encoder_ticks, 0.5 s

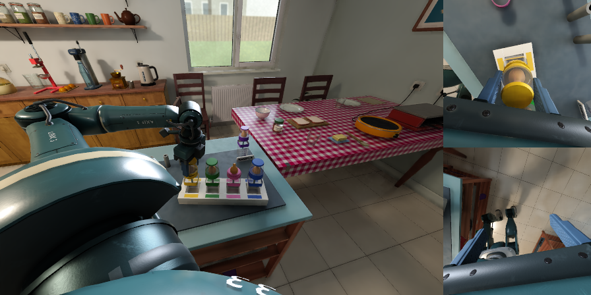R joints -17 142 42 87 -41 103 -150, 393 -276 476, 0 0 -100, 0 -100 0, 110. L joints 73 98 -75 130 -94 94 -37, 282 422 158, -4 13 -99, 94 35 0, 51. Torso joints 389. Base. Head 46 36. Camera 90 63 532, 56 58 -59, 72 -69 0
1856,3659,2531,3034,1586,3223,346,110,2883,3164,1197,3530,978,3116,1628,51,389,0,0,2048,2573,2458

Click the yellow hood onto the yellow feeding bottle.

1855,3660,2530,3033,1585,3223,345,110,2880,3216,1178,3503,1034,3024,1550,45,389,0,0,2048,2572,2458
